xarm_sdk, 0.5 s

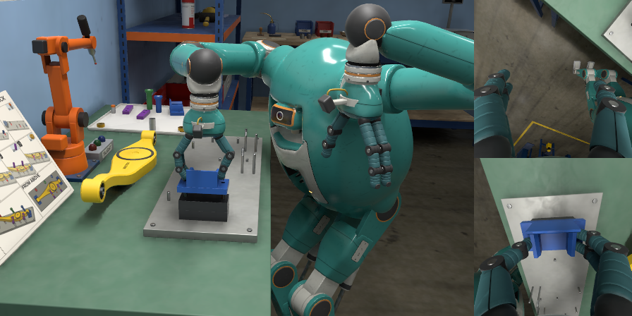R 461 171 933, 0 -1 -100, 86 -50 0, 62, tips 0 -39 145, 12 40 147, -12 40 146. L 300 466 1034, -1 -1 -100, 0 -100 1, 126, tips 0 75 145, 12 -74 147, -12 -74 147. Base. Camera 842 1087 1330, -42 -84 -34, -90 44 3
right.set_servo_cartesian([460.6, 171.0, 933.0, 179.8, 0.4, 59.8])
right.set_gripper_position(416)
right.move_thumb(0.0, -38.8, 145.2)
right.move_index(11.5, 40.1, 146.6)
right.move_middle(-11.5, 40.0, 146.5)
left.set_servo_cartesian([300.0, 466.2, 1034.4, 179.6, 0.4, 0.0])
left.set_gripper_position(850)
left.move_thumb(0.0, 75.1, 145.4)
left.move_index(11.5, -74.1, 146.5)
left.move_middle(-11.5, -74.1, 146.5)
base.move(0.0, 0.0, 0.0)

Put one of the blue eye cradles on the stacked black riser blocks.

right.set_servo_cartesian([459.5, 171.0, 922.8, 179.8, 0.4, 60.2])
right.set_gripper_position(319)
right.move_thumb(0.0, -10.0, 138.2)
right.move_index(11.5, 16.5, 142.7)
right.move_middle(-11.5, 16.3, 142.4)
left.set_servo_cartesian([300.1, 465.9, 1034.6, 179.7, 0.4, 0.0])
base.move(0.0, -0.1, 0.0)
